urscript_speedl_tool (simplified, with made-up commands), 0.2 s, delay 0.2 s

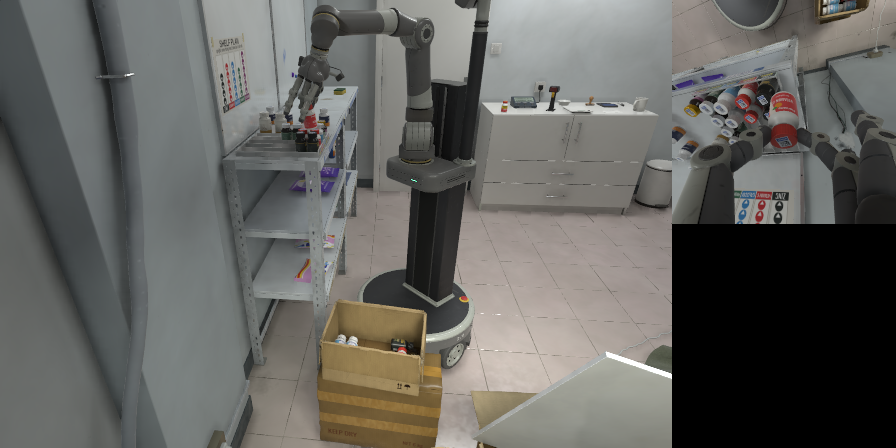R -107 282 1485, -26 94 22, -42 9 -90, 29, tips 0 -28 176, 30 96 176, 0 25 178, -30 95 176. Base. Camera 1577, -1 46 89, 100 3 0

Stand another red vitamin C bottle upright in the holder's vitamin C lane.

speedl(in_tool([-0.175, -0.137, 0.110, 0.00, -0.06, -0.33]), a=5)
rq_move(231)
set_thumb([0.000, 0.000, 0.000])
set_index([0.000, 0.000, 0.000])
set_middle([0.000, 0.000, 0.000])
set_ring([0.000, 0.000, 0.000])
set_base([0.000, 0.000, 0.00])
